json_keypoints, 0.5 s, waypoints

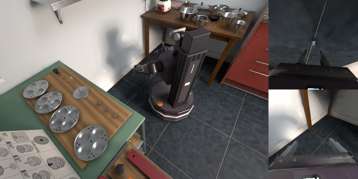R 520 -83 490, 81 -14 -57, -17 -98 0, 110. L 555 30 70, 35 -40 -85, 76 65 0, 40. Base. Camera -739 602 1460, 62 -14 -77, -32 -94 -9
{"right": {"points": [423.5, -66.0, 559.3, 531.6, -19.1, 490.5, 508.9, -147.1, 490.4]}, "left": {"points": [513.6, 78.3, 171.4, 577.8, 49.5, 69.7, 532.2, 10.3, 69.7]}, "base": [0.0, 0.0, 0.000]}

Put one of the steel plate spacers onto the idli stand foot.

{"right": {"points": [423.6, -65.9, 559.1, 531.7, -19.1, 490.2, 509.0, -147.1, 490.2]}, "left": {"points": [515.4, 75.7, 117.9, 579.3, 46.4, 16.1, 533.3, 7.6, 16.1]}, "base": [-0.1, 0.0, 0.000]}
